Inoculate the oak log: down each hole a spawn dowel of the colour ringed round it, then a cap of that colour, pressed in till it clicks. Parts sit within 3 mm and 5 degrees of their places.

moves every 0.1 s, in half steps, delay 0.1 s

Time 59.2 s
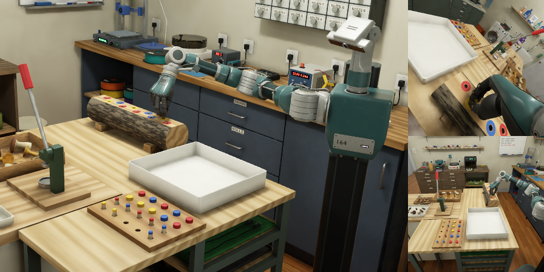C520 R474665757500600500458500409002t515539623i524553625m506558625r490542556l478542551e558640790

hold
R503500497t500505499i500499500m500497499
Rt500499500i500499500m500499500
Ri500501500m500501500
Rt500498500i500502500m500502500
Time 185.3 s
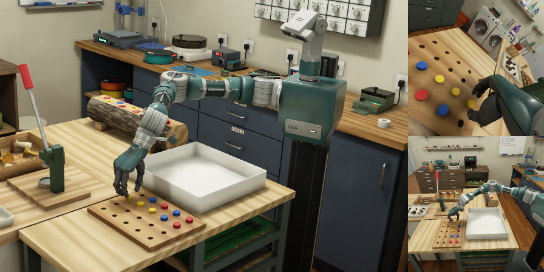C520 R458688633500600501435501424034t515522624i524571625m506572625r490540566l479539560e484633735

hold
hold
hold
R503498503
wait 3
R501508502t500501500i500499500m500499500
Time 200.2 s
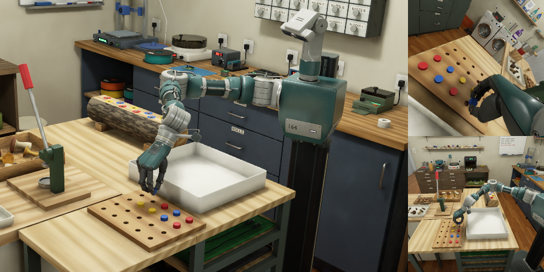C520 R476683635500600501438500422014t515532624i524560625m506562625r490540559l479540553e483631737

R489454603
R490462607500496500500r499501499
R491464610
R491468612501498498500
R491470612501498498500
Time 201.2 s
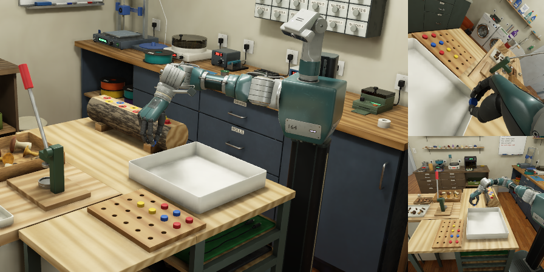C520 R470665690499600500441500419014t515532624i524560625m506562625r490542558l478541552e489637790

R490480614e552540580
R488484613501496498500
R488486613
R489490616502498501500
R489490616502498501500e561542555
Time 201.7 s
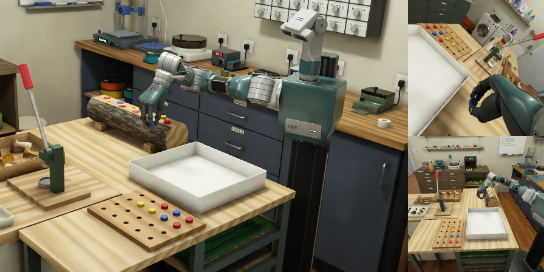C520 R467661719500600500443500418014t515532624i524560625m506562625r490542558l478541552e503646811

R490494614e561540549
R489498611500498500500e561540543
R488504607500496500500e558532538
R489506597t501506499e550526529
R493508575e536518519
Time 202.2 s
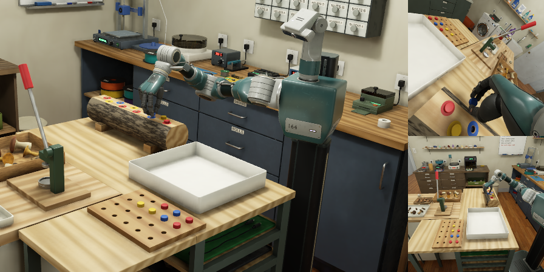C520 R464661748500600500445499417014t515532624i524560625m506562625r490542558l478541552e518656823

R496506551502498499500e522514511
R497504524
hold
hold
hold
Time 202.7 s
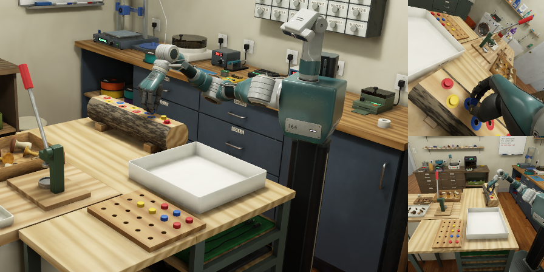C520 R462662760500600500446500416014t516532624i524561625m506562625r490542558l478541552e524659825

R501506498
R501512498
R501516498
R501516498t501505498i499498499m500498499
R501516498t500502500i500499500m500499500
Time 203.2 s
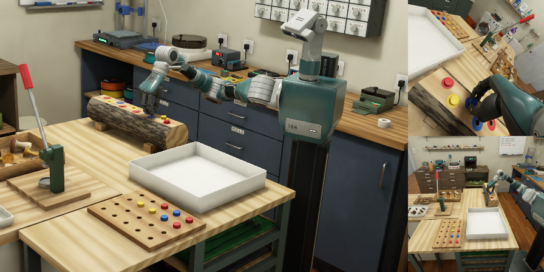C520 R462664760500600501446501416014t516532624i524561625m506562625r490542558l478541552e525659826

R502514499t500499500i500501500m500501500
R502508499t500498500i500501500
Rt500498500i500502500m500502500
Rt500497500i500503500m500502500
R502496499t500494500i500506500m500506500r500500501l500500501
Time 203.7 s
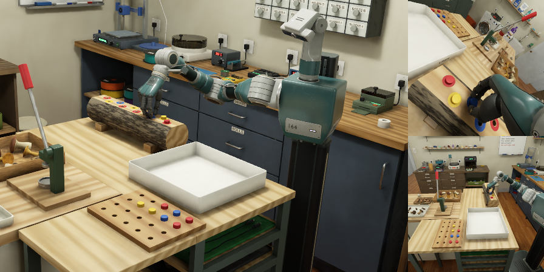C520 R462667760500600501446501416017t516530624i524562625m506563625r490542558l478541552e526660826

R502486499t500493500i500508500m500507500r500499504l500499504
R504474501l500499503
R511474513r500500504l500500503
R519484526r500501503l500500503
R519494526r500500502l501500502e517516505
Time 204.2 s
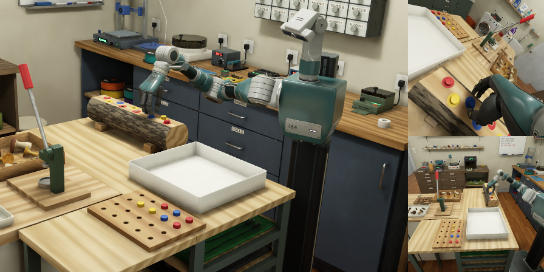C520 R463663761500600501446501416033t515523624i524571625m506571625r490541562l478540556e525659826

R513500514r500500502e512512503
R505502504l501500501
Rr500500502
hold
Rr500499501l500499501
R501500498
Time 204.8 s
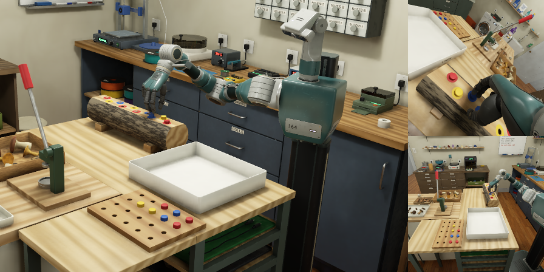C520 R466663765500600500446501416033t515523624i524571625m506571625r490541566l479540559e528661827

R501508498
R501518498
R502526499
R504530501
R505540506i500502501
R504546507m501502501
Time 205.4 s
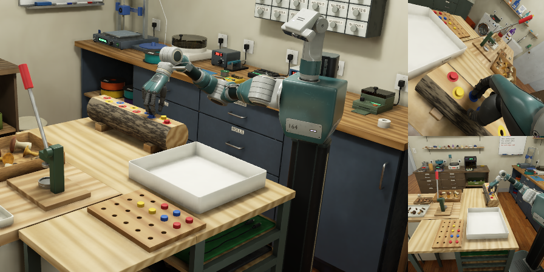C520 R465665765498600499446498416032t515523624i523570625m506570624r490540566l478539559e530662828

R504548507m501502502
Rm501502502
R503546505i501502502
Rm501503503
R503542505i501503502
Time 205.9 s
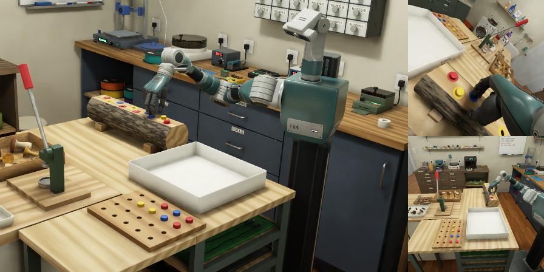C520 R466666765496600496446494416032t515523624i523570624m506570624r490540566l478539559e532663828

R501530502i501503503e496500499
R500512500m502504504e488494497
R501492498i501503502e479484494
R503476490
R511472453m500503501
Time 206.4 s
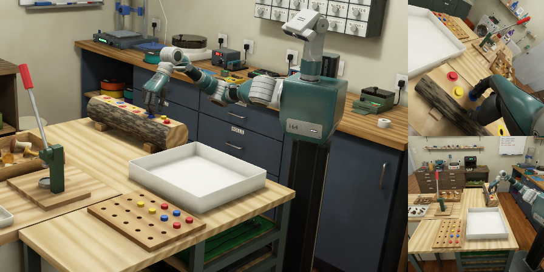C520 R465665765499600498446498416034t515523624i524572627m507571626r490540566l478539559e530663828

R522476411i499499499m499499499
R526488387502500501500i499498499m499498498
R526496381m499498498e446474472
R526500381e438474461
R526500381e436468456
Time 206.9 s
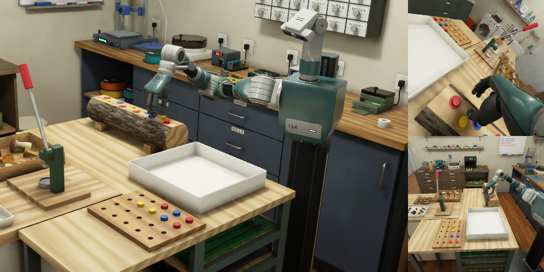C520 R469660745500600501446501416034t515523624i524572626m507572626r490540566l478539559e519655823

R526502383500502500500e435462450
R526504383
R528506383
R528508383
R528508383
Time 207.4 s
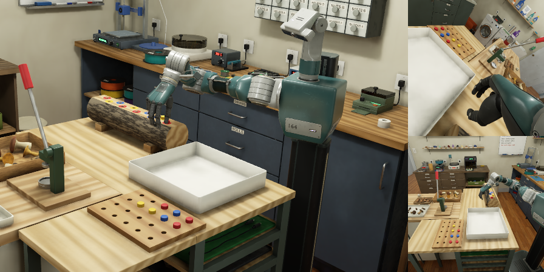C520 R475661715500600501445501416034t515523624i524572626m506572625r490540566l478539559e501645809

R525510384498502501500
R527512385
R527514385
R527514385
R527514385
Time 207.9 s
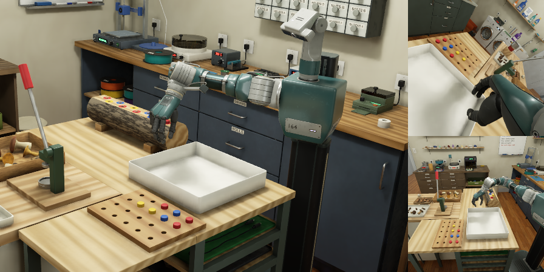C520 R481664685500600501445501417034t515523624i524572626m506572625r490540566l478539559e487634785

R526516387e480474388
R526518387499502502500e488472390
R526520389
R528522387
R528526389
